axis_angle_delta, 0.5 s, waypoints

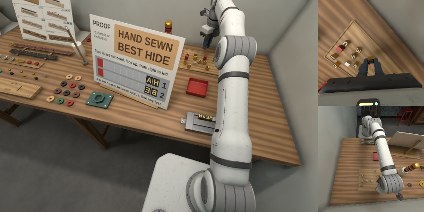R 776 119 72, 0 0 -100, 77 -63 0, 17. Base. Camera -8 171 541, 54 16 -83, 29 -96 0

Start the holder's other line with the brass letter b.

position: -11.4 -3.5 0.7; rotation: 0.00 0.00 -1.00 34.5; gripper: 1.0
base: 0.0 0.0 0.0
